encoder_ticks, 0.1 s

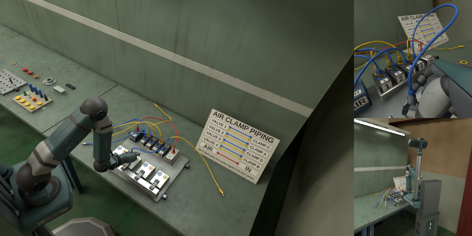R joints -6 50 141 -72 62, 512 84 80, 50 59 -64, 78 -63 4, 2, tips 18 34 107, 18 57 108, 7 45 63. Torso joints 700. Base. Camera 164 -644 1156, 48 53 -70, 79 -60 9
1980,2618,3647,1233,2751,2,18,34,107,18,57,108,7,45,63,700,0,0,2048

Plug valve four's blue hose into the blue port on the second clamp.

1982,2630,3641,1231,2749,0,18,44,102,20,46,101,7,45,63,700,0,0,2048
